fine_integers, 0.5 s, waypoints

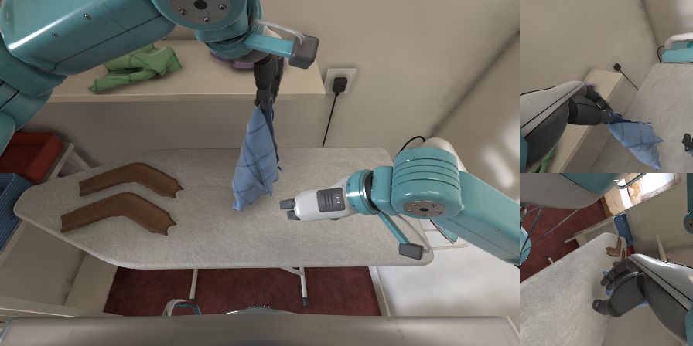R 321 -96 1034, 41 -1 -91, -7 100 -4, 31, tips 15 24 124, 21 70 126, 4 70 125. L 417 -7 1218, 0 0 -100, -94 35 0, 0, tips 18 -51 124, 21 -65 125, 4 -54 125. Base. Head 0 54. Camera 111 0 1456, 58 0 -81, 0 -100 0
32127,-9568,103401,-1009,27153,-296,3108,1502,2397,12415,2071,7019,12594,391,6993,12521,41737,-688,121845,-17893,25784,35,0,1756,-5071,12351,2085,-6462,12473,413,-5388,12501,0,0,0,-10,9498

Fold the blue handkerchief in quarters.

31961,-8672,103736,-1010,26904,-319,3087,1521,2412,12393,2074,7012,12596,471,6975,12518,42123,-770,121760,-19030,24945,10,0,1936,-7799,10864,2000,-4755,11841,516,-4411,11958,1,-3,0,-4,9495
